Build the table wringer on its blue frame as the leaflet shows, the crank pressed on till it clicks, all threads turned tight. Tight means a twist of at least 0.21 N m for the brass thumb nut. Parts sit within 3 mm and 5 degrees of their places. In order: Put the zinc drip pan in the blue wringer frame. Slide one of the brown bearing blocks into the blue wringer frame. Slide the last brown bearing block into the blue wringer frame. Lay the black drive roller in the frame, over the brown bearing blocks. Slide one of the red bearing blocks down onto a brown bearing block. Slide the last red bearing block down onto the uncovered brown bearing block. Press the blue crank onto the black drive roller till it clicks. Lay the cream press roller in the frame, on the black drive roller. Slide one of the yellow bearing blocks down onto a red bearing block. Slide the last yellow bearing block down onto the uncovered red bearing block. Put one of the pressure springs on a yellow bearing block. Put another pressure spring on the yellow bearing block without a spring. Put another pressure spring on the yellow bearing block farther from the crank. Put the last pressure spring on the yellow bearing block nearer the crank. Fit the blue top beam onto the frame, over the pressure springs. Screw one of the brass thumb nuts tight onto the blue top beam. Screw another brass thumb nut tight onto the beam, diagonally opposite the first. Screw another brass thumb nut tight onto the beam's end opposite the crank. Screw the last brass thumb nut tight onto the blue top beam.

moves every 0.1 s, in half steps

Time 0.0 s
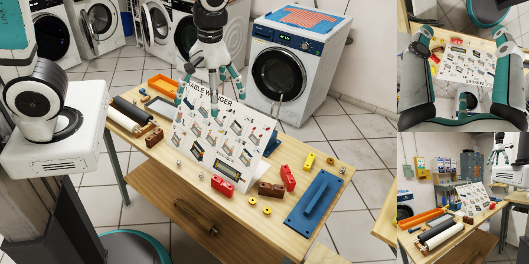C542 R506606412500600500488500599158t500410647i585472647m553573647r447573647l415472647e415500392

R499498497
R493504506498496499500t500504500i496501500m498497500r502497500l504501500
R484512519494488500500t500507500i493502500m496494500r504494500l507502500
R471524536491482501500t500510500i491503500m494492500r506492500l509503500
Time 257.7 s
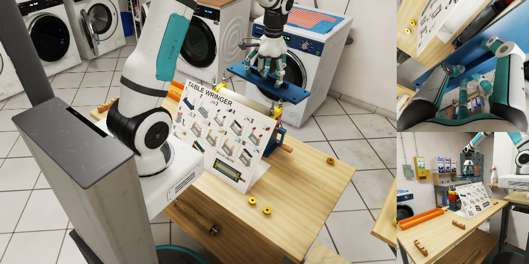C542 R558630477500600499573500569021t500494645i562480647m513520647r487521647l438480647e495526408

R452514573503482501500
R459526561503492501500
R467532546
R475534535
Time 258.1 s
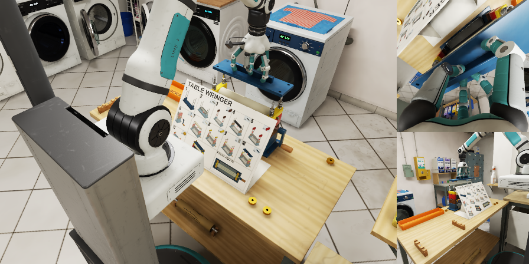C542 R549635490500600500566500575021t500494645i562480647m514520647r487521647l438480647e495530416

R484530521
R493520508
R497508499
R500498496
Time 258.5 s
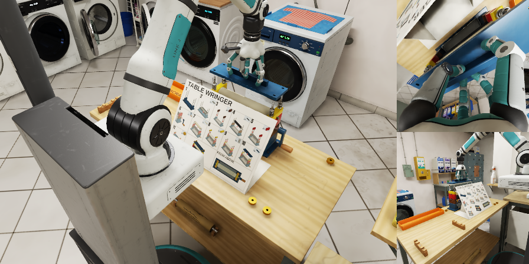C542 R546642495500600500566500575021t500494645i562480647m513520647r487521647l438480647e495532420

hold
hold
hold
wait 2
R502496495
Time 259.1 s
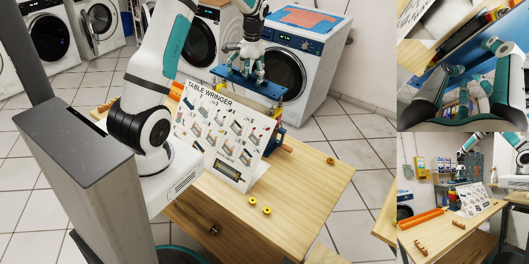C542 R546642495500600500566500575021t500494645i562480647m514520647r487521647l438480647e495532420

hold
hold
hold
R499502494503500496500
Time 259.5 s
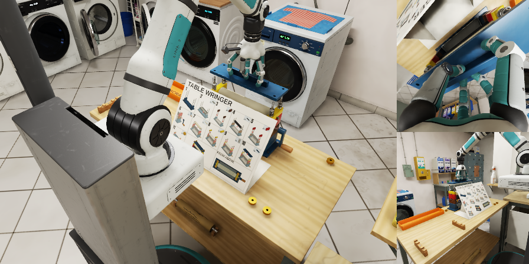C542 R546642495500600500566500575021t500494645i562480647m514520647r487521647l438480647e495532420

R500510491504500494500
R499508494
R500504496501500497500
R500504496
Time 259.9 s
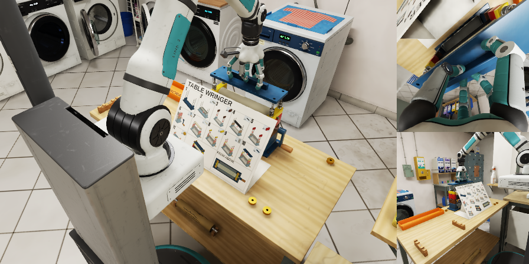C542 R546645494503600501566497575021t500494645i562480647m514520647r487521647l438480647e495532419

R501506497
R501506497
R501504497
R500500496
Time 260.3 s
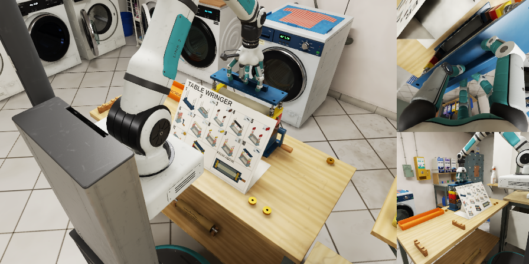C542 R547648494503600501566497575021t500494645i562480647m514520647r487521647l438480647e495532420

hold
hold
hold
R499510498
R499524498
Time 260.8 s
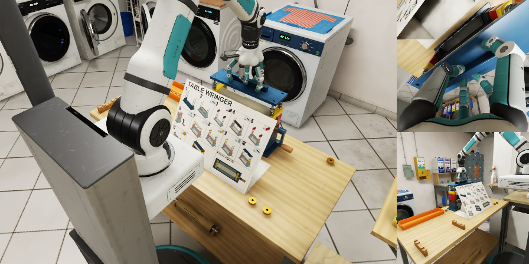C542 R547648494503600501566497575021t500494645i562480647m514520647r487521647l438480647e496533421

R499526498
R501514497
R500504496
R500498496
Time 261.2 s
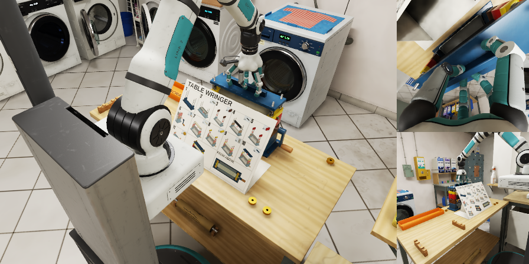C542 R546654494503600501566497575021t500494645i562480647m513520647r487521647l438480647e497535422

hold
hold
Rt500491499m505507499r495507499
Rt500489500
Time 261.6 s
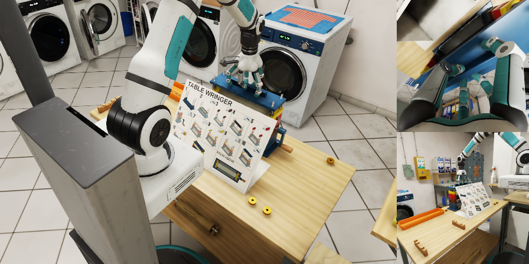C542 R546654494503600501566497575025t500491644i562480647m515522646r486522646l438480647e497535422

Rt500489499m505507499r495507499
R500502496t500491501m507509500r493509500
Rt500497502m505505501r496504501
Rm503502502
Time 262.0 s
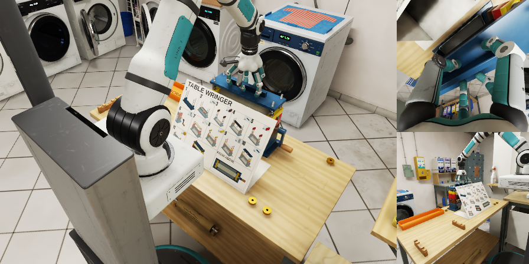C542 R546654494503600501566497575046t500481645i562480647m522531646r479531646l438480647e497535423

Rm501500501
Rr500499500
Rm499499500
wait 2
R498482496
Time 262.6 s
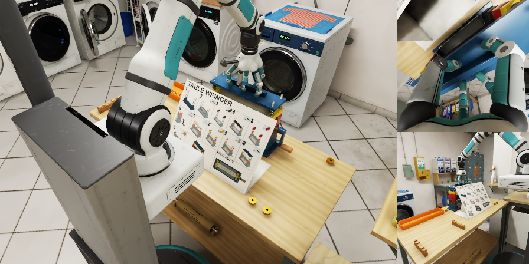C542 R546654494503600501566497575045t500482646i562480647m521530647r479530647l438480647e497535423

R498466496
R501462497
R501466497
R501480497
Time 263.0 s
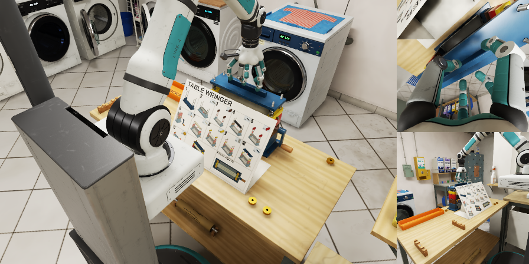C542 R546647494503600502566497575045t500482646i562480647m521530647r479530647l438480647e495532420

hold
R501498497
hold
R503496496500498500500t500489501i499500500m499498500r501498500l501500500
R515492490500486500500t500488501i496501500m497496500r503495500l504501500
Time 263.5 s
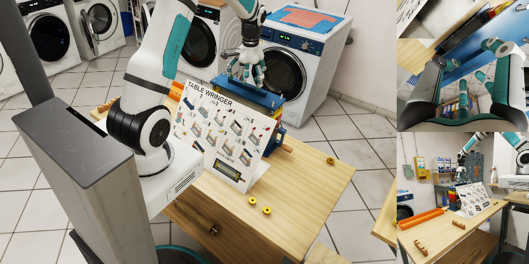C542 R547646494503600501565497576047t500476647i562480647m521529647r479529647l438480647e495532420

R534486483500472500500i493502500m497496500l508503500
R556480474500458500500i490503500m497496500r503496500l510503500
R576478464499446498500i489503500l511504500
R598484455497438499500i489504500l511504500
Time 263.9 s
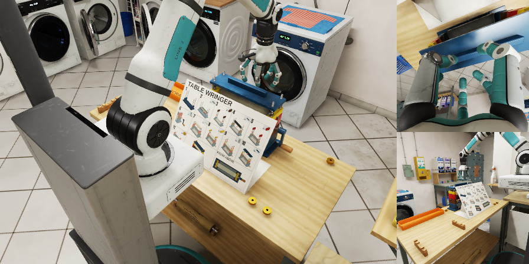C542 R558643489503600502541497591045t500470647i553483647m518525647r482525647l448483647e499533418

R611492449497438499500i489504500l511504500
R615506445498448501500i489504500l511504500
R615520443500462500500i489504500l512504500
R612536442499478498500i489504500l512504500
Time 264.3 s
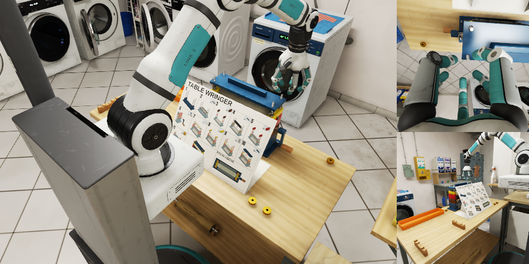C542 R586645477501600502501498600044t500470647i539488647m517524647r482524647l463488647e512539416

R606548443i489504500l511503500
R598562445500504500500i494502500l506501500
R592572447500512500500t500501499i498500499m500499499r500499499l502500499
R588580447500514500500t500500499i497501500m501500500r500500499l502501500
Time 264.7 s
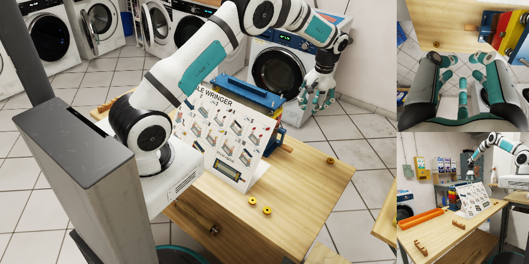C542 R608660465501600501505499600043t500470647i531490647m517524646r483524646l470490647e526553415

R584584449499512498500m501500500r499500500l501501500
R576590451499506498500i498501500m500501500r500501501
R569598454500498500500
R559604457500488500500
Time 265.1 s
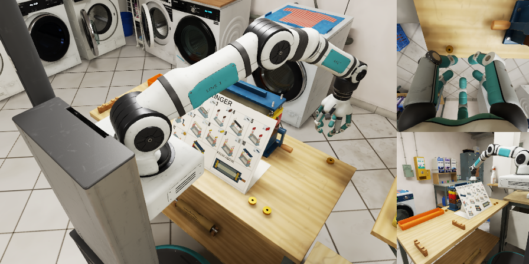C542 R624681455500600500506500600044t500470646i529491647m518524646r482525647l471491647e539573413

R548604462499482498500
R534594470499478498500
R522580478499476498500
R513558485501480497500
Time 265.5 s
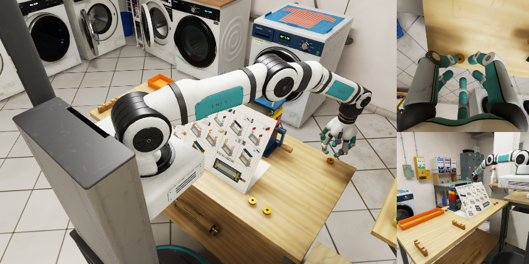C542 R632700449500600500490500599044t500470646i529491647m517524646r483525647l471491647e546595411

R506538490502486499500
R503516496500492500500
hold
hold
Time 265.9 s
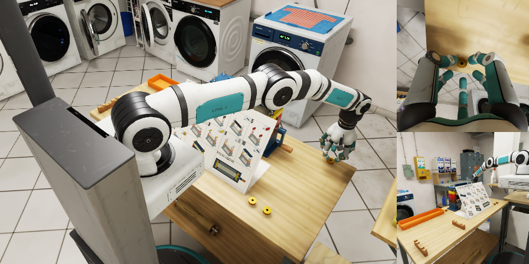C542 R632704448499600500485500599044t500470646i529491647m517524646r483525647l471491647e546601410

hold
R497498499
hold
R496498500
R494498501
hold
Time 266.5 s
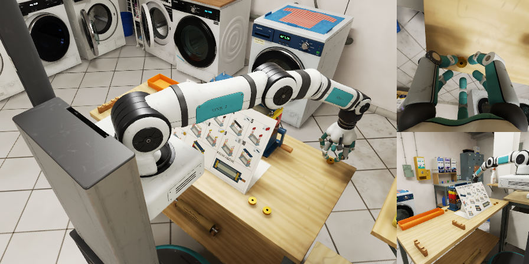C542 R632704448500600500485500599044t500470646i529491647m517524646r483525647l471491647e546600411

hold
hold
R497510499
R499522498
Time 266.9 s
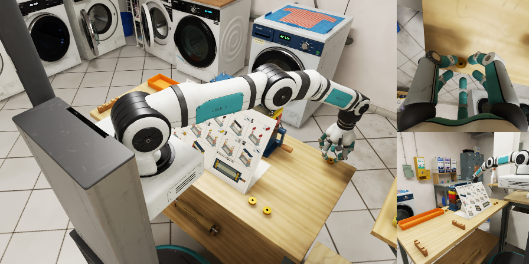C542 R632706448500600500485500599044t500470646i529491647m517524646r483525647l471491647e546601411

R498534496
R498536496
R497532499
R497522499
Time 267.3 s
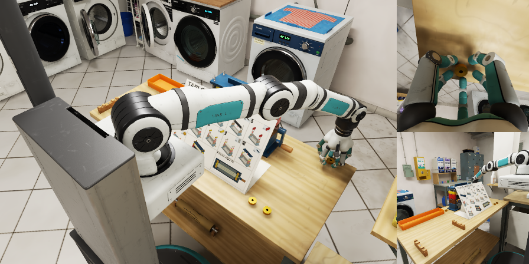C542 R632713448499600500485500599044t500470646i529491647m517524646r483525647l471491647e546610411

R497510499
hold
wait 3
Rt500501501i498500500m500499501r501498500l502501500
Rt500504501i495501500m498496501r503495500l505502500
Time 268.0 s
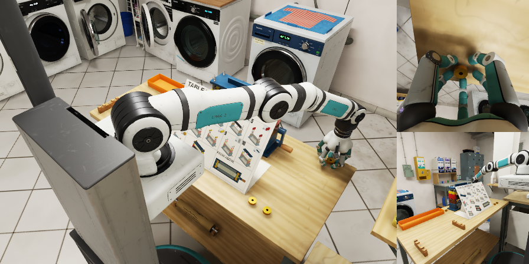C542 R632714448500600500485500599044t500470646i528491647m518524646r483524647l471491647e546612410

Rm497496500l505501500
Rt500506500i495502500m496495500r503495500l506501500
Rt500506500i495502500m496495500r504495500l506502500
Rt500506500i495502500m497495500r504495500l506502500
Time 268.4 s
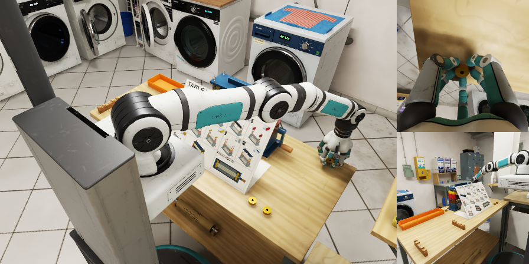C542 R632714448500600500485500599032t500476647i523493647m514519647r486519647l477492647e546612410

Rt500506499i494502499m496495499r504494499l506502499
Rt500506499i494502499m496495499r502496499l501501499
Rt500502499i498501499m498498498r502497498l503502498
Rt500509495i488504493m492489492r509488492l514505492
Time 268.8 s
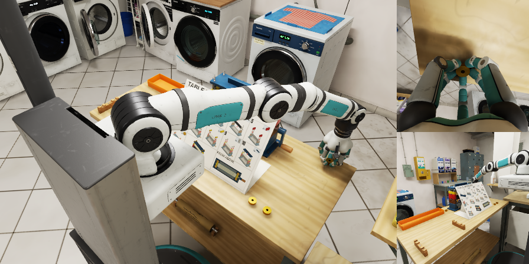C542 R632714448500600500485500599025t500480647i520494647m512517648r488517648l479493647e546612410

Rt500516490i478507486m486480485r515479484l525509485
Rt500521487i472509480m482475480r519474479l530510480
R497494499m482476481
R497480499m481477481r517475480l527511481
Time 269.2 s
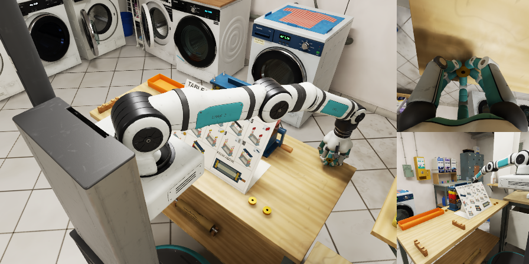C542 R632714448500600500485500599022t500482646i518495646m513515646r489516646l482493646e546612410

R497462499502498499500
R500438496502496499500i472508481
R505418493500494500500
R517400489498486501500
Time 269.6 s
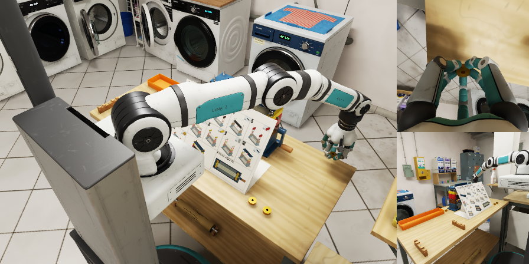C542 R633702448500600501482499598022t500482646i518495646m513515646r489516646l482493646e547599410

R524392486498478501500
R518388487500470500500
R500394491500460500500i472507482m480478481
R471402501500452500500
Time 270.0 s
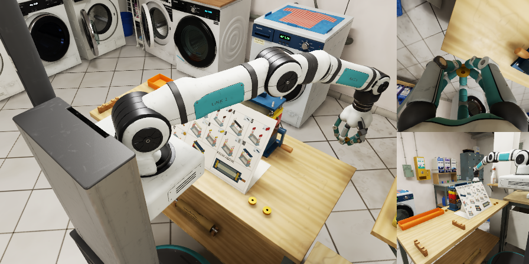C542 R637679445500600500460500592022t500482646i518495646m513515646r489516646l482493646e546587408

R448412512500446500500
R429418520500440500500
R412426526500434500500l526512482
R399432530500432500500
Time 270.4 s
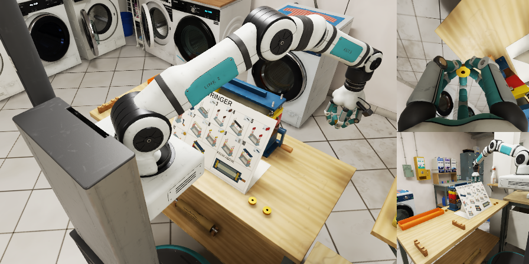C542 R623662449501600500424500565022t500482646i518495646m512515646r489516646l482493646e536561409

R394438533498432501500
R393442536498432501500
R394446537499432503500
R395450541499432503500
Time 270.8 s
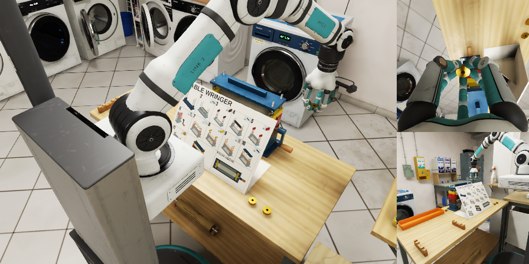C542 R602651456501600500403501525022t500482646i518495646m512515646r489516646l482493646e520542409

R402454546501430502500
R419466552501436502500
R442478554501446502500m479478480l526513481
R465496555500454500500
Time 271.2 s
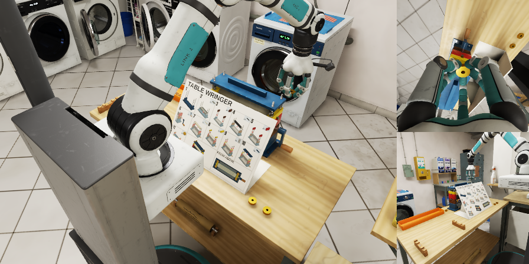C542 R582642468500600500404500472022t500482646i518495646m512515646r489516646l482493646e510535411

R482510558500458500500
R490520547501468502500
R496524527501482502500
R498518510
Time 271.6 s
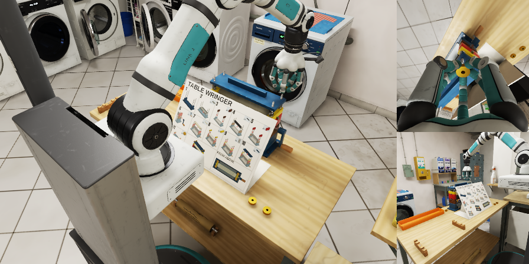C542 R579646479500600500414500449022t500482646i518495646m512515646r489516646l482493646e511539417

hold
hold
hold
hold
hold
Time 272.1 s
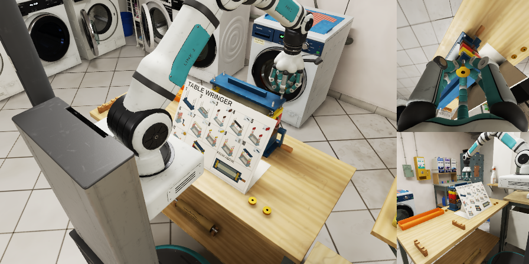C542 R579647479500600500414500449022t500482646i518495646m512515646r489516646l482493646e511540417

R502498495
Rm478479481l526514482
hold
hold
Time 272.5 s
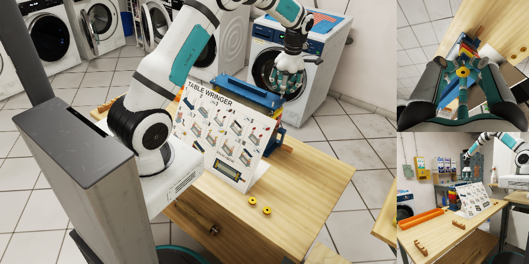C542 R579647479500600500414500449022t500482646i518495646m512516646r489516647l482494646e511540417

R499504498
R502508499
R501508497
R499506498
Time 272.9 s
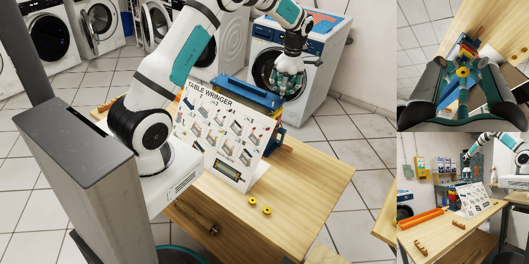C542 R580649479500600500414500449022t500482646i518495646m512516646r489516647l482494646e512540418

R498512496
R499518498
R501520497
R499516498
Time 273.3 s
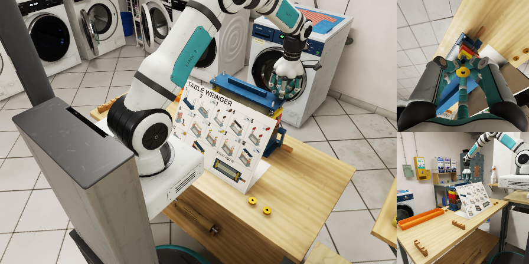C542 R580653479500600500414500449022t500482646i518495646m512516646r489516647l482494646e513542418

R499510498i473505481r518475479l527514480
hold
hold
R499502498500514500500
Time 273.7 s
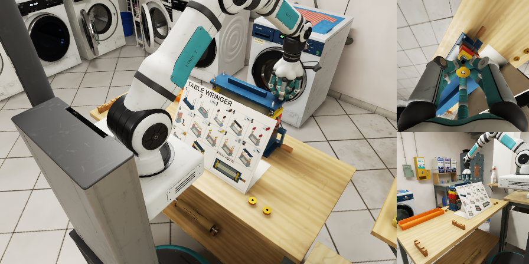C542 R579653479500600500414500449022t500482646i518495646m512516646r489516647l482494646e513542419

R499502498500534500500
R499502498500556500500
R499502498500576500500
R499502498500590500500
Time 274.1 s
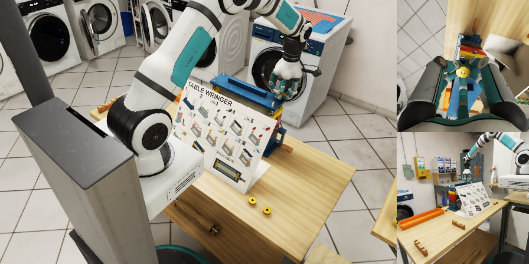C542 R579654479500600500400500495022t500482646i518495646m512516646r490517647l482494646e513542419

R499502498500600500500
R499502498500604500500
R499500498500606500500
R499500498500606500500
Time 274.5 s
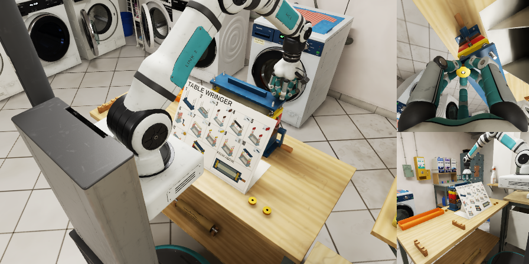C542 R579654479500600500425499566022t500482646i518494646m512516646r490517647l482494646e513542418

R499502498500604500500t500518489i473507482m477479480r517474479
R497500499500604500500
R497500499500606500500
R497500499500606500500
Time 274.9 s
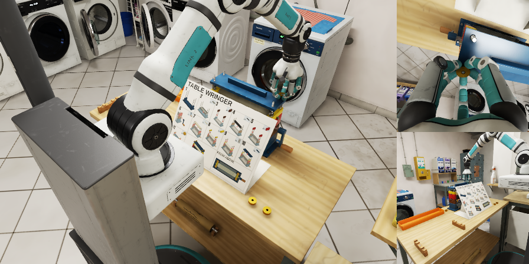C542 R579654479500600500493500600022t500482646i518495646m512516646r489516647l482494646e513542418

R497500499500604500500
R500500500500604500500
R500500500500606500500
R500500500501606502500
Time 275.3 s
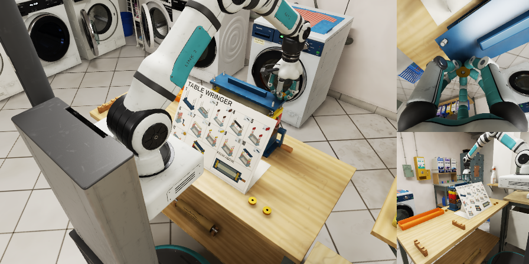C542 R579654479500600500557500582022t500482646i518495646m512516646r489516647l482494646e513542419

R500500500501604502500
R500500500500604500500
R500500500500606500500
R500500500500606500500
